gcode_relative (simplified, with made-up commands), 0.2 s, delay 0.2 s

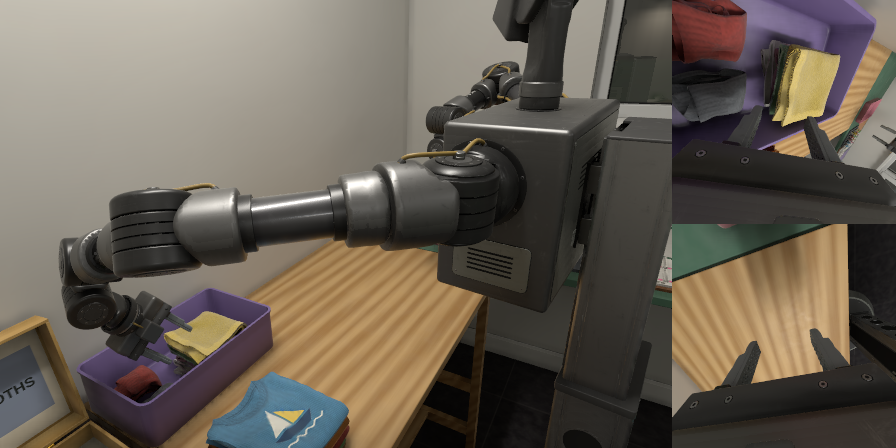R 380 -337 181, 4 0 -100, -100 -7 -4, 70. L 562 434 131, 1 -62 -79, 2 -79 62, 60. Base. Camera -161 784 662, 59 -71 -37, -78 -63 -4

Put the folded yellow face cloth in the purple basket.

T2 G91 G1 X-6.3 Y-2.3 Z8.4 A6.0 B-0.1 C0.5 S66.5
